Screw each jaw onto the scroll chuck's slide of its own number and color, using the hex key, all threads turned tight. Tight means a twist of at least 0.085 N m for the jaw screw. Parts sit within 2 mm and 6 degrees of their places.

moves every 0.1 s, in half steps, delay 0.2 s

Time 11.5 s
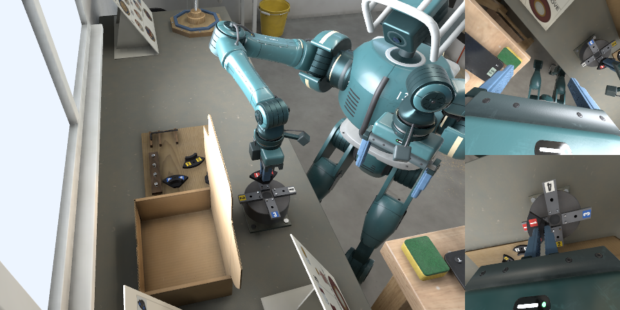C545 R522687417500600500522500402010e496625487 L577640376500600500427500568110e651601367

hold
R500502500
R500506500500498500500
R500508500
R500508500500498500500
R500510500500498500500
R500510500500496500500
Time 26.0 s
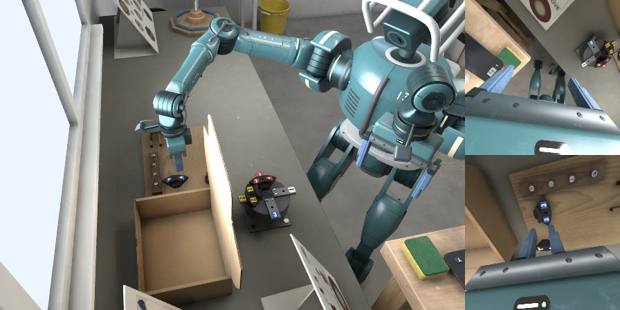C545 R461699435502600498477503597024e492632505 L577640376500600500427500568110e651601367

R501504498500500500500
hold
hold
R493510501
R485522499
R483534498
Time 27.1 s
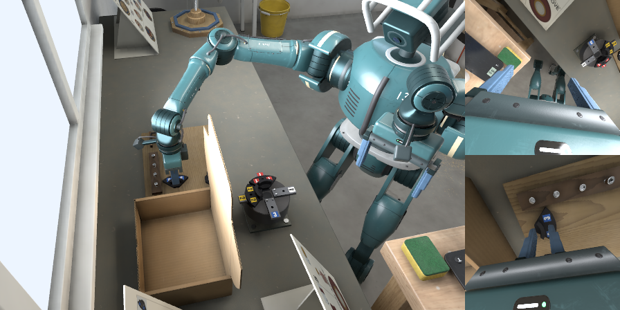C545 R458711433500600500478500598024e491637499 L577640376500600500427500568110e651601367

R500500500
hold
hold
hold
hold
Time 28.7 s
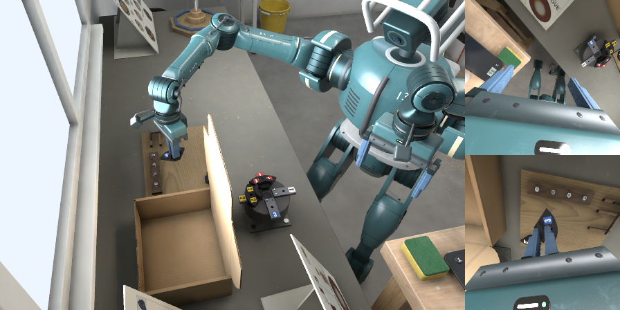C545 R459688441502600496439505579010e492631508 L577640376500600500427500568110e651601367

R527452546489446503500
R540464544487444507500
R553478533488444509500
R564488521491446513500
R570496506491446516500e514510542
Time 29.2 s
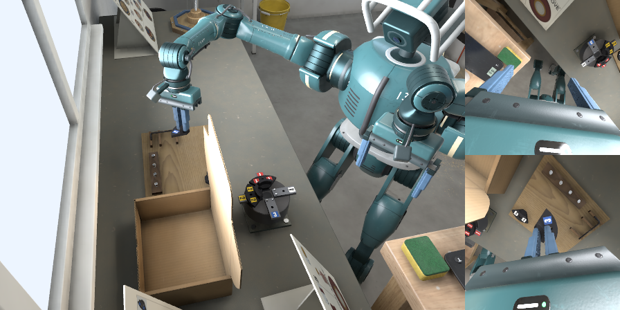C545 R466675453503599486407507537010e495631526 L577640376500600500427500568110e651601367

R574502494494446515500
R574506485497448514500
R573506478499448515500
R572508473500448513500
R572508468501448510500
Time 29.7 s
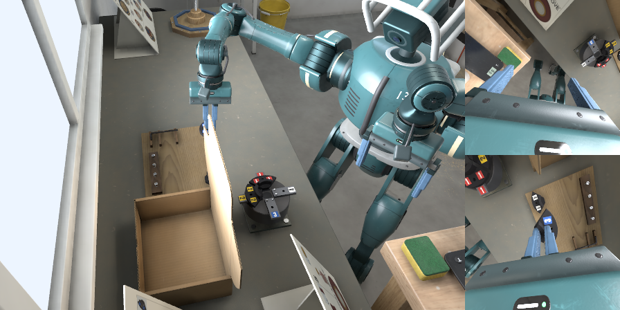C545 R486675452496598481401494486010e498634536 L577640376500600500427500568110e651601367

R569508460503448506500e490478460
R565508456504448505500e490470451
R559508450504446500500
R555506445506446497500
R546506441506448497500
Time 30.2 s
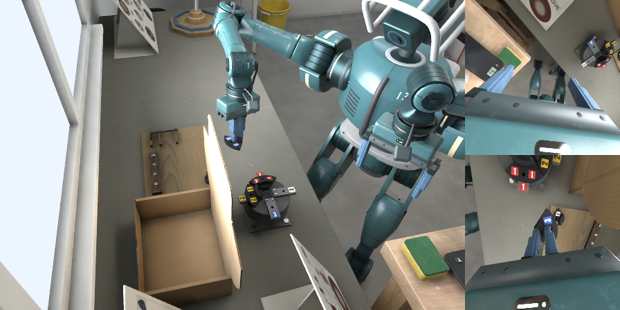C545 R505678442498598482421487440010e496630528 L577640376500600500427500568110e651601367

R540506435505446496500
R533504434505446498500
R530502432504448500500e505484412
R530502432504448505500e512482411
R528504431504446509500
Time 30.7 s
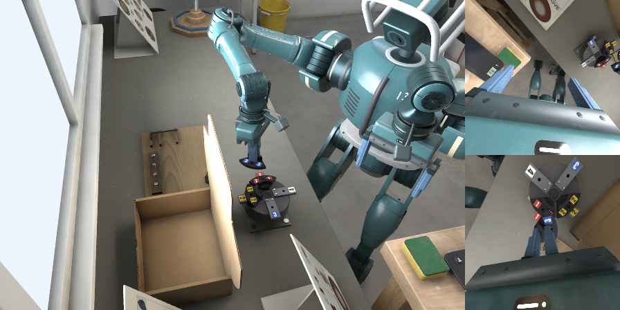C545 R516680424508599490461494408010e494625505 L577640376500600500427500568110e651601367

R527504433504446509500
R525508436504448509500
R522520446504458509500
R517530459502468508500
R510532478502482505500
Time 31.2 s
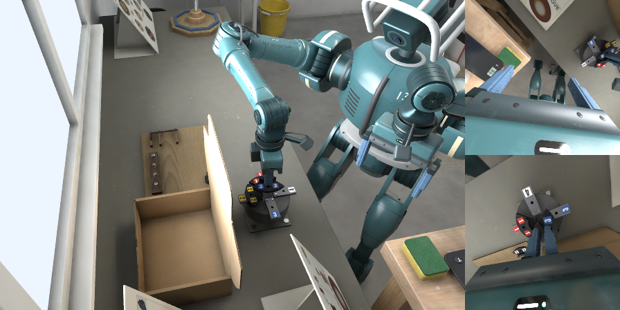C545 R524682406503600499510498401010e498623481 L577640376500600500427500568110e651601367

R504530493
R500518500
R499506502498500499500
hold
hold
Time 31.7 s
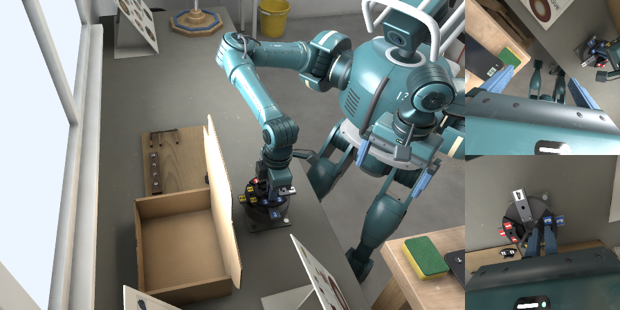C545 R525689402500600500522500402010e501626472 L577640376500600500427500568110e651601367

hold
R500502500
R500506500500498500500
R501510498
R503510499500498500500
R502508501
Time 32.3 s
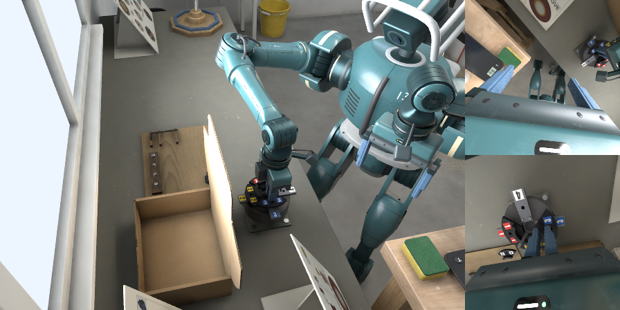C545 R525690402500600500523500403010e500627473 L577640376500600500427500568110e651601367

R500508500
R500508500
R500508500
R500508500
R500510500
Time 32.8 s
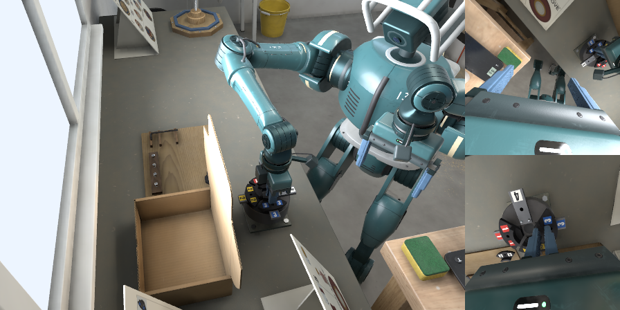C545 R526693402500600500523500403010e500628472 L577640376500600500427500568110e651601367

hold
hold
R500500500500500500500
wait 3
R500500500500500500514
hold
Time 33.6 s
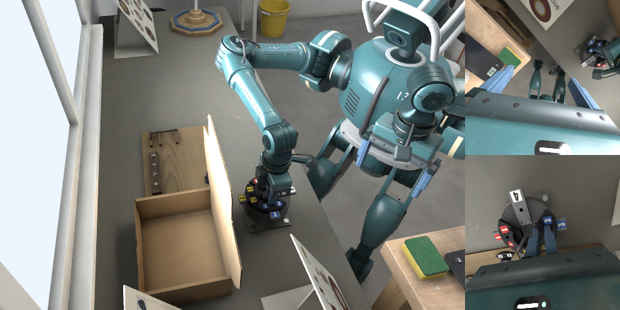C545 R526693402500600499523500403010e500628472 L577640376500600500427500568110e651601367

hold
hold
hold
R500490500
R500476500
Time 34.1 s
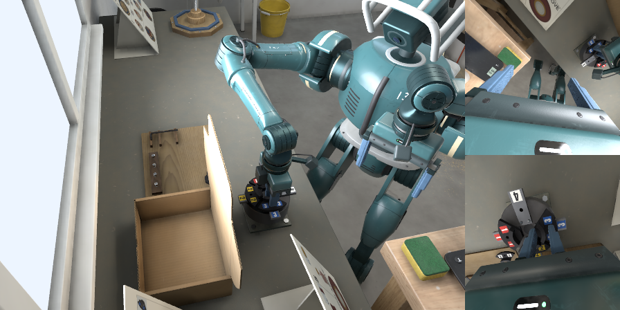C545 R526693402500600499523500403024e500628472 L577640376500600500427500568110e651601367

R498458512498508499500
R496446532494520499500
R492462553488532496500
R488492569485544494500
R484512576486550492500
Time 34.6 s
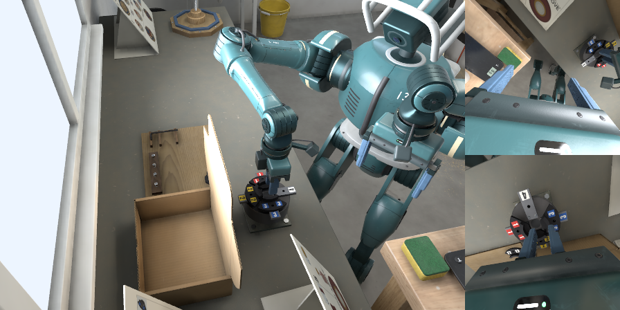C545 R525684406500600496513496401024e499625477 L577640376500600500427500568110e651601367

R481514574485550490500
R476516569485550490500e488518607
R471516566484552487500
R463516560483552484500
R457518554484550483500
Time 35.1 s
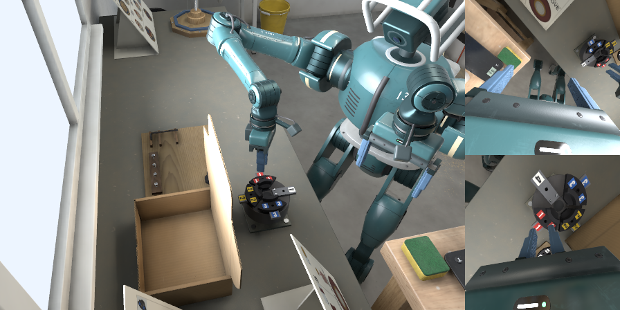C545 R520687426503598480466482408024e493628505 L577640376500600500427500568110e651601367

R448518547485550481500
R441516538486550479500
R435514533487550477500
R431514526487546477500
R425516521487546477500
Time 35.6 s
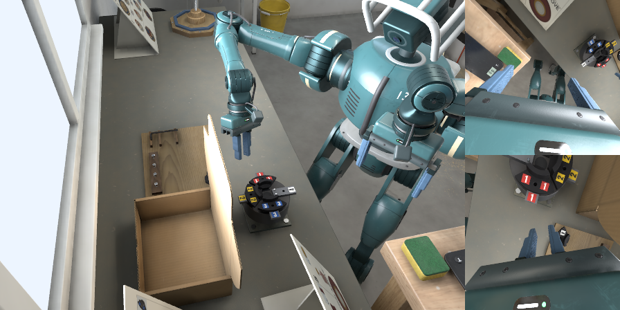C545 R508691438507593464427480434024e496639533 L577640376500600500427500568110e651601367

R423520515488544475500
R430530512488538475500
R438542510491532479500
R460544506493522487500
R482538504496510495500
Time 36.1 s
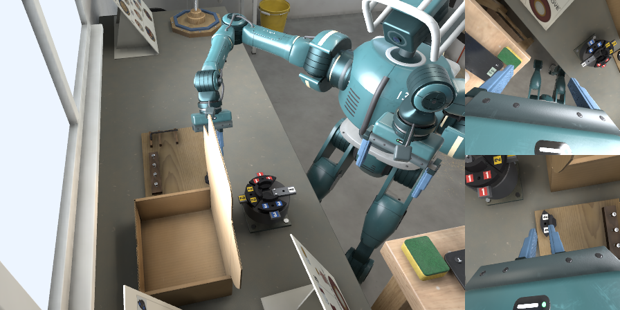C545 R488696444510586450404495472024e501646545 L577640376500600500427500568110e651601367

R495522502
R500508500500500500500
hold
hold
R502504488
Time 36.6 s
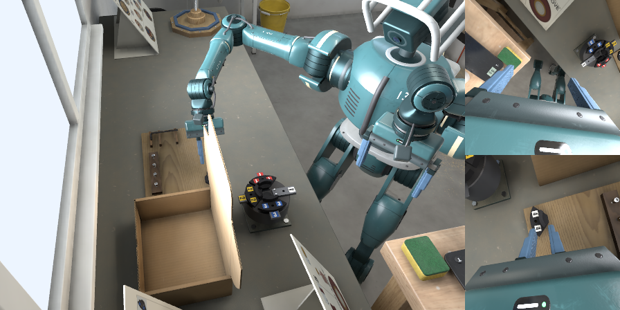C545 R482704445510584446402500482024e501648545 L577640376500600500427500568110e651601367

R503510477
R503520470e485492469
R504526468e483490468
R505524473
R504520484
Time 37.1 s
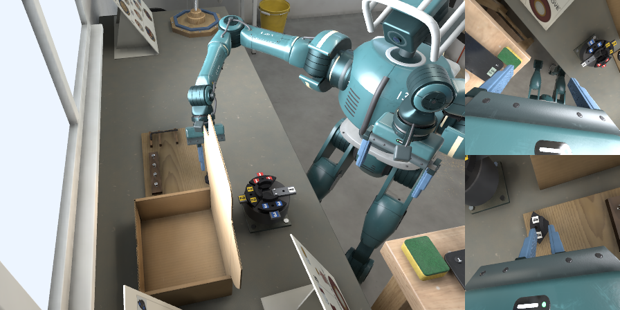C545 R483708440510584446402500482024e499647541 L577640376500600500427500568110e651601367

R501512494
R499504497
hold
R500500500
R500500500500500500476
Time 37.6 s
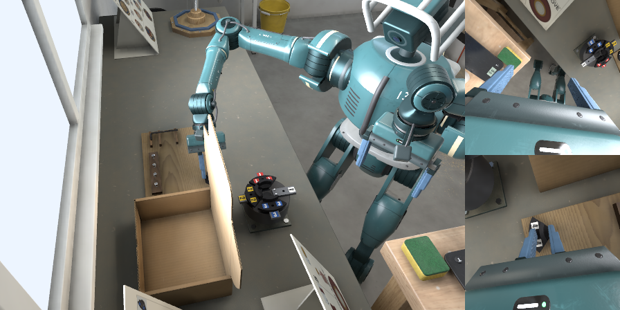C545 R483711437510584446402500482024e497647537 L577640376500600500427500568110e651600367

hold
R500500500
hold
hold
hold
R499498502
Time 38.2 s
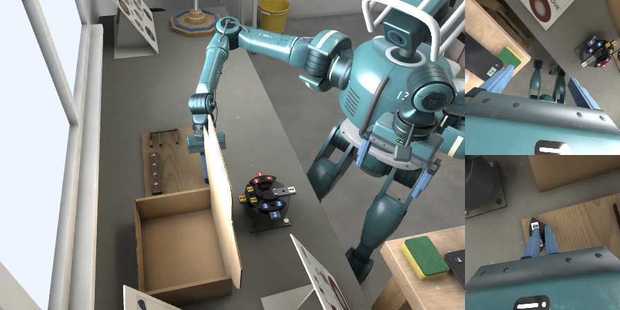C545 R483711437510584446402500482011e497647537 L577640376500600500427500568110e651600367

R501486503
R506470506
R518450510
R529432513
R544418515
R557416513502498501500
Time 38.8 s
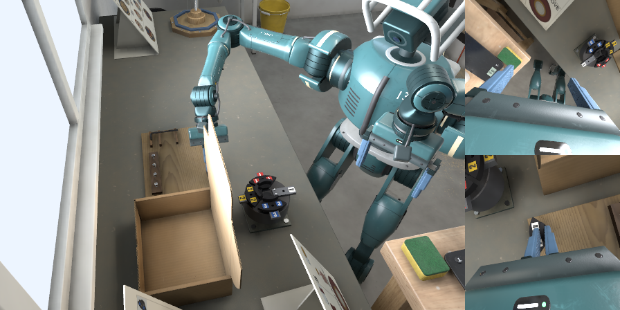C545 R486703438510584446402500482011e498646539 L577640376500600500427500568110e651600367

R568420500
R576430482500498500500
R580452457e482466461
R580474436500498500500
R578488424500496500500
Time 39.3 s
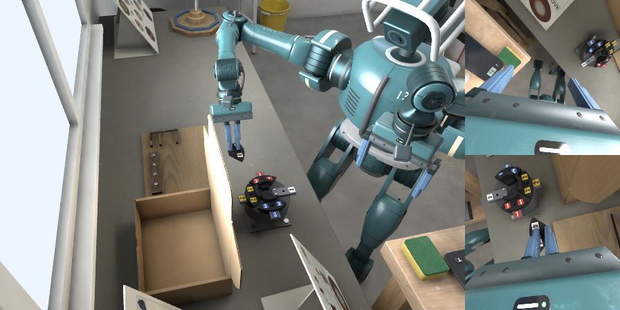C545 R503682437510584447402499481011e500644543 L577640376500600500427500568110e651600367

R577494421
R576496423
R571500427498498499500e491462399
R554514443e496472423
R533528463
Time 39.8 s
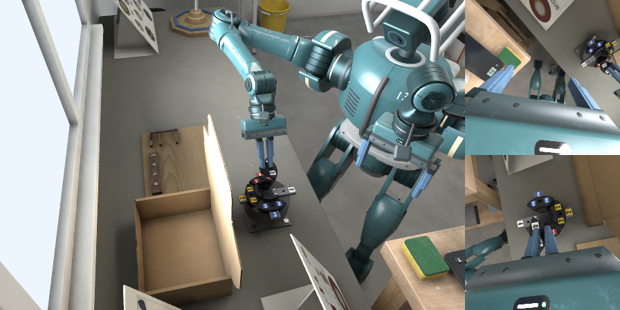C545 R525680417511584447402499479010e493632519 L577640376500600500427500568110e651601367

R514532483
R503530495
R500518500
hold
R500500500
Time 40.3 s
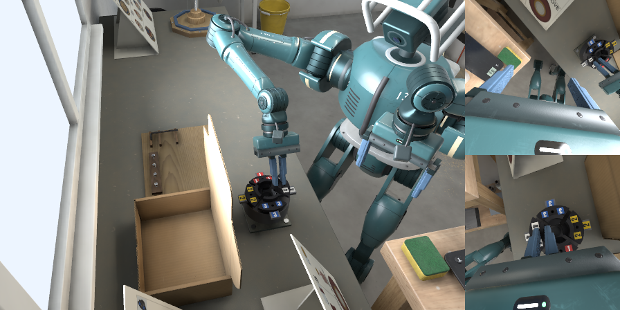C545 R531687410511584447402500478010e492630506 L577640376500600500427500568110e651601367

hold
R500500500
R500504500
R502508501
R502510501
R502510501
R500510500501502498500
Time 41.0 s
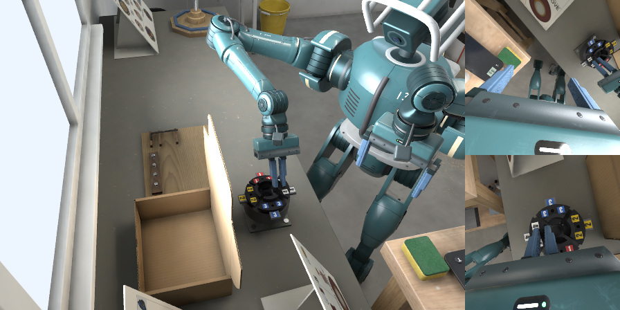C545 R531689410511584447402499478010e492631506 L577640376500600500427500568110e651601367

R500510500
R500510500500500500500
R499510502
hold
hold
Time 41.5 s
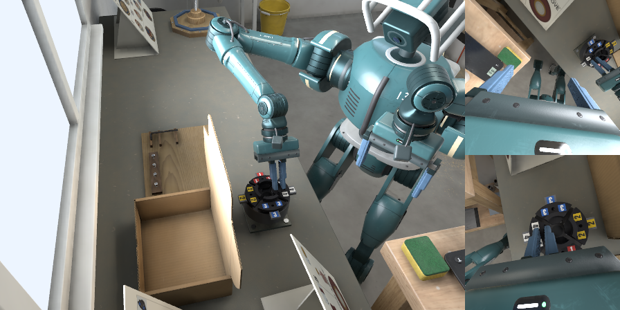C545 R532691410512584447402500479010e492632505 L577640376500600500427500568110e651601367

R500500500500500500500
hold
hold
hold
R500500500500500500514
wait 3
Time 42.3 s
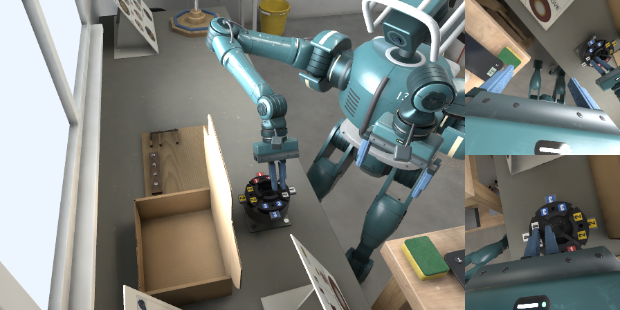C545 R532692410512584446402500479016e492632506 L577640376500600500427500568110e651601367

hold
R500490500
R500478500502500501500
R493460510504496505500
R482444524509488509500
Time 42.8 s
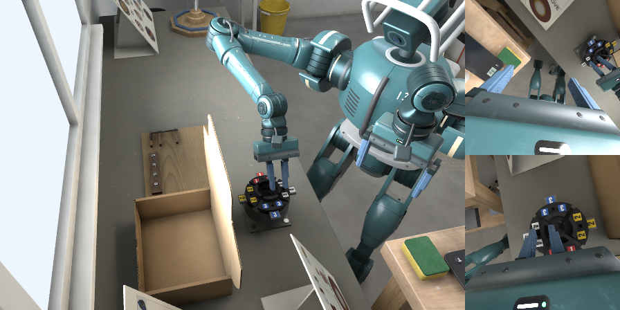C545 R532690410512584446402500479024e492632506 L577640376500600500427500568110e651601367

R463458548512484511500
R441490571512482511500
R429512582512480511500e507524583
R426516583514480512500e511526576
R424516577514482512500e514526567
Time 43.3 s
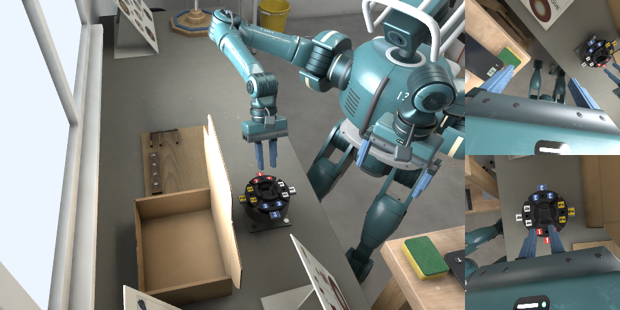C545 R521682422510589456406494466024e493631516 L577640376500600500427500568110e651601367

R419518574514480512500e515526560
R415518570514480512500e514522546
R410518565515480510500
R408518557515480510500
R400518551515478510500
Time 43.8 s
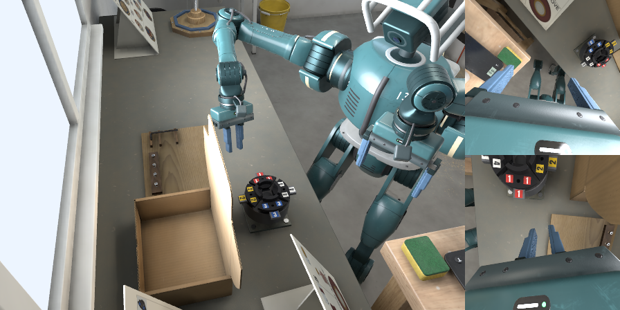C545 R502686441507594467414489450024e497638534 L577640376500600500427500568110e651601367

R398518541516478509500
R398518533516480509500
R394516527516480509500e487488466
R391516521516478509500e485484456
R390516514514478508500e483484443
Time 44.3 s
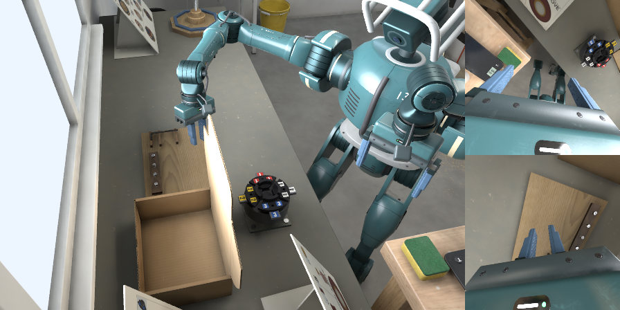C545 R472691455505599483428492431024e497640535 L577640376500600500427500568110e651601367

R390518511514480508500e482490433
R399528507512482507500
R410542503512484507500
R438546501509488505500
R471540498
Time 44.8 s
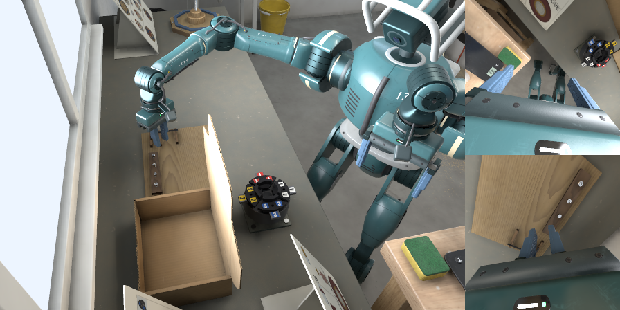C545 R443697459502600497443498418024e492638519 L577640376500600500427500568110e651601367

R491526500
hold
R499502497
hold
hold
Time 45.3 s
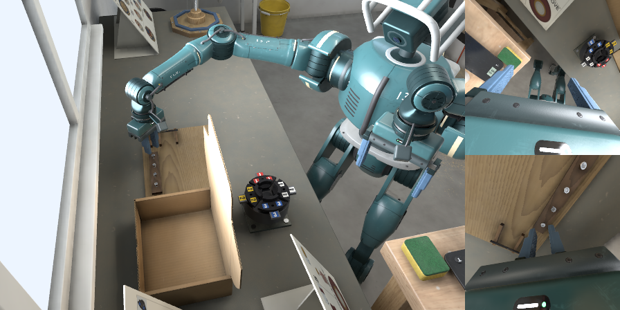C545 R437705459500600500446500416024e491641512 L577640376500600500427500568110e651601367

R500500500
R500504500
R497518501
R497532501
R498534499
R500528500
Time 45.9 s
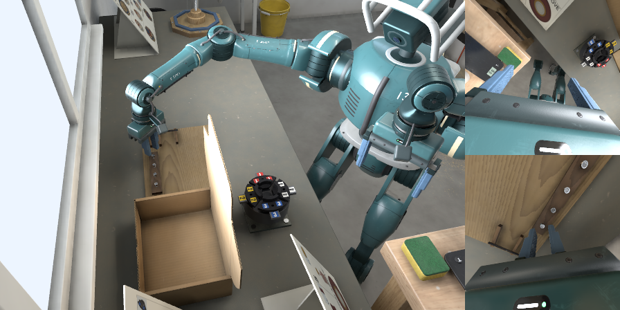C545 R437706459500600500446500416024e491641511 L577640376500600500427500568110e651601367

R500516500
R500504500500500500476
hold
hold
hold
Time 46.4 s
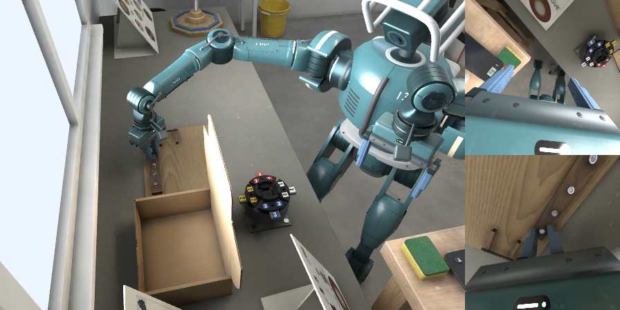C545 R437712459500600500446500416017e490644511 L577640376500600500427500568110e651601367

hold
hold
R500496500
R500480500
R504462500500498500500
R514440503500494500500
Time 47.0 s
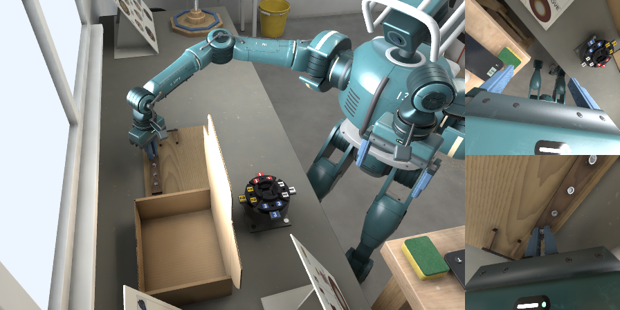C545 R437712459500600500446500416009e490644511 L577640376500600500427500568110e651601367

R528424506500488500500
R543410509500482500500
R558408511501478498500
R575422513501478498500e517474552
R590444514501478498500
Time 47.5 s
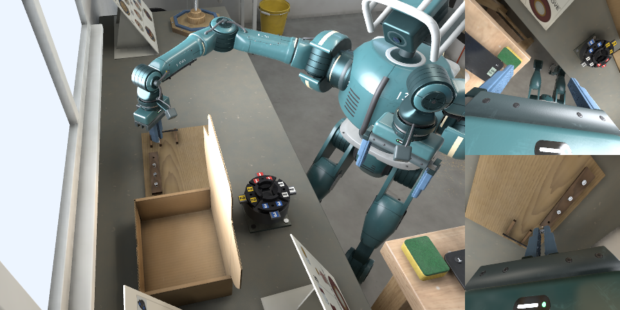C545 R443694460500600499453499411009e492638518 L577640376500600500427500568110e651601367

R605466511501478498500
R613482506501478498500
R615494498501478498500
R613500488501480498500
R609502470501478498500
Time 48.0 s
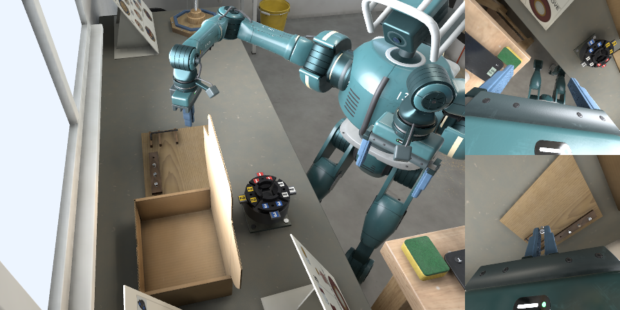C545 R471680463499600500475499403009e496635532 L577640376500600500427500568110e651601367

R601502452501478498500e492476468
R589502432501478498500e487464441
R575500416499478497500e485462419
R560502405499478497500e486466404
R547500396498478499500e493468391
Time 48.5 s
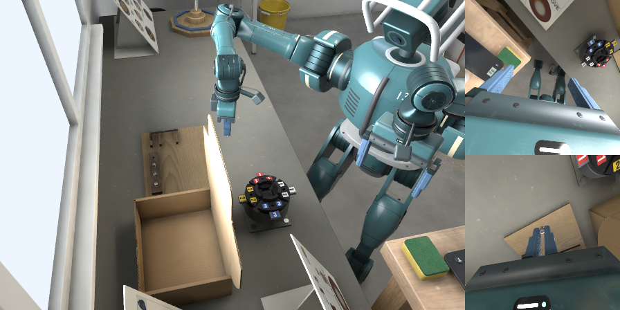C545 R498680451499600501495501400009e496632528 L577640376500600500427500568110e651601367

R539500389498480499500
R531502387498482499500
R526504389498484499500
R519508397500484500500
R512520423500488500500
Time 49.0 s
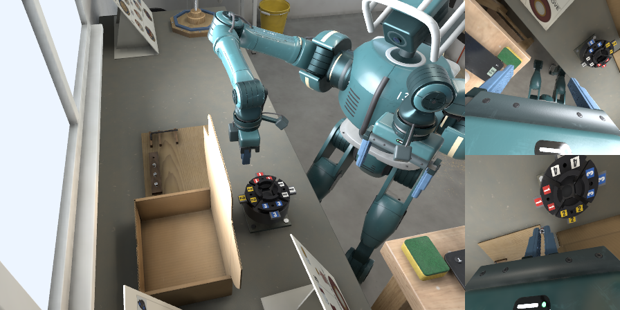C545 R509680425500600500513500401009e494624499 L577640376500600500427500568110e651601367

R509530450497492501500
R503536477
R499532493e499508493
hold
R500504500
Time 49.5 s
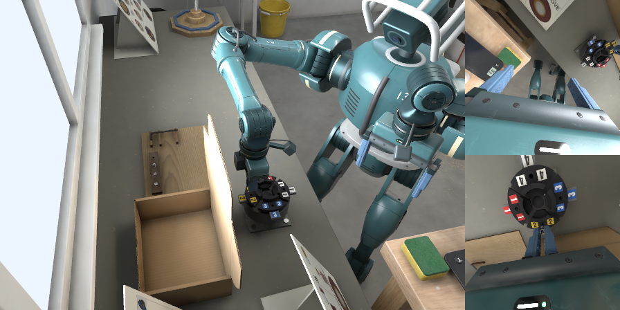C545 R512687407500600500522500402009e497626480 L577640376500600500427500568110e651601367

hold
hold
R500502500
R500506500
R500510500
R500512500
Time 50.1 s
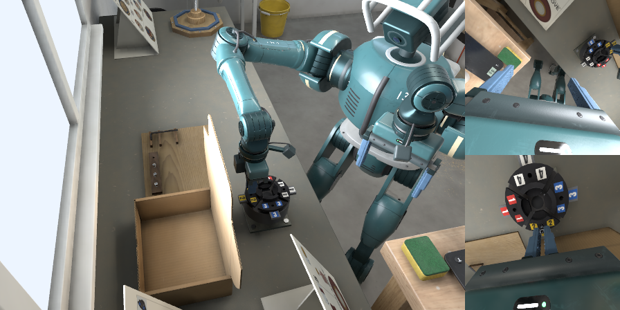C545 R512689407500600500522500402009e497627480 L577640376500600500427500568110e651601367

R500512500
R500510500
R500510500
R500512500
R500510500
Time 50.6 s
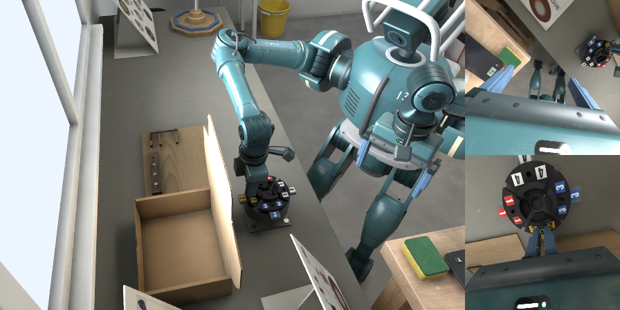C545 R512692407500600500522500402009e497628480 L577640376500600500427500568110e651601367

R500506500
hold
hold
R500502500501500498515
hold
hold
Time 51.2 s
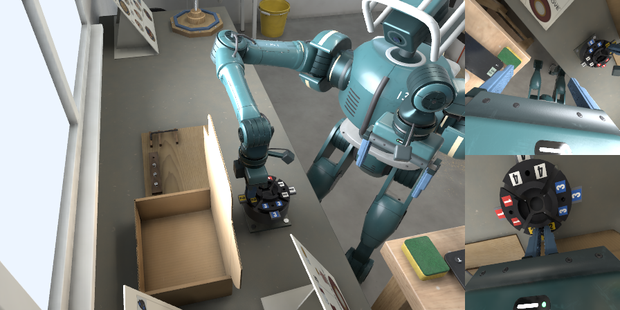C545 R512693407500600500522500402009e497629480 L577640376500600500427500568110e651601367

hold
R500492500
R500478500
R498460512500502500500
R493446537500506500500
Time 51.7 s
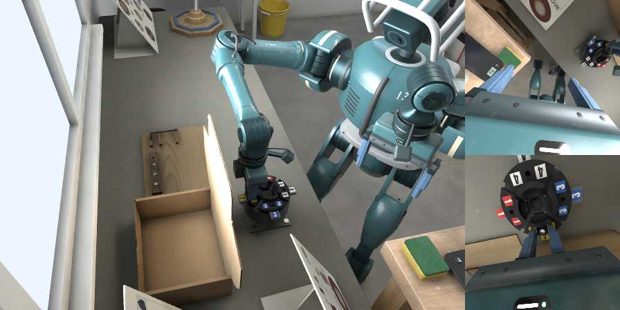C545 R512692407500600500522500402024e497629480 L577640376500600500427500568110e651601367

R489454567500512500500
R486480590500516500500e486488590
R481504603502518501500
R479512607502520501500
R473514604500520500500
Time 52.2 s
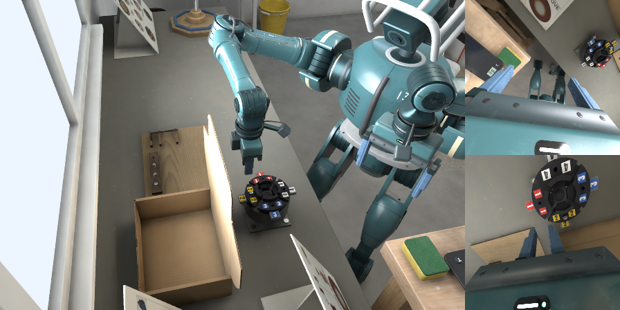C545 R510683423500600500512500401024e495625494 L577640376500600500427500568110e651601367

R464516601500522500500
R452518597503524499500
R440516586503526499500e515532590
R426516569500526500500e518524569
R414518549500526500500e511524542
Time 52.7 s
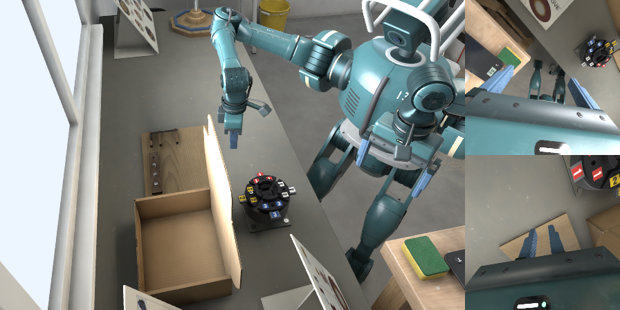C545 R501687448500600500494500400024e494632523 L577640376500600500427500568110e651601367

R405518528502526501500e502516513
R398518508502526501500e495504488
R396516491502524501500e489494467
R395514480500522500500
R394514472500520500500
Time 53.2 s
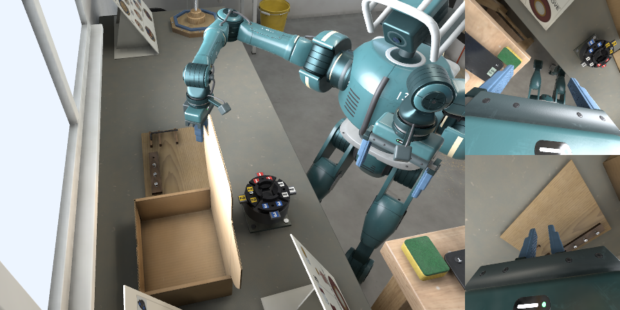C545 R474692460501600500467500406024e496637533 L577640376500600500427500568110e651601367

R396516465499518502500
R405524462501518503500
R413536462501516503500
R436540472499510502500
R466538484499506502500
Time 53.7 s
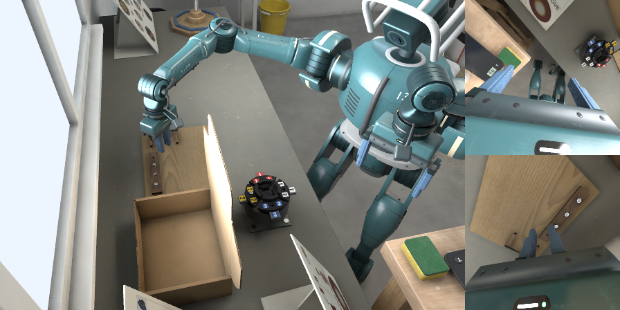C545 R446697452501600501450501414024e492637514 L577640376500600500427500568110e651601367

R489526492
hold
hold
R501500498
hold
